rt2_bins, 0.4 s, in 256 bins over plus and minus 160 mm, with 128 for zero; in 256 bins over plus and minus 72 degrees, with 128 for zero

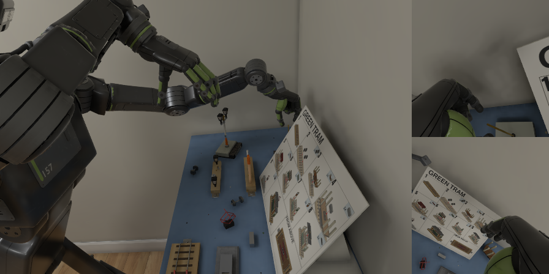R 423 49 422, 0 0 -100, 100 0 0, 96, tips 15 -12 123, 21 106 124, 4 106 125, -13 107 122, -28 104 102. L 667 407 171, 2 -2 -100, -86 -51 -1, 22, tips 15 -21 124, 15 -72 125, 6 -44 74, -10 -40 66, -21 -39 59. Base. Camera 571 -480 635, -20 85 -49, 98 14 -14

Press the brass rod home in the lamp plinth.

0 128 128 128 128 128 128 0 128 128 128 128 128 128 128 128 128 128 128 128 128 128 128 128 128 133 130 130 128 197 128 128 128 128 128 128 128 128 128 128 128 128 128 128 128 128 128 128
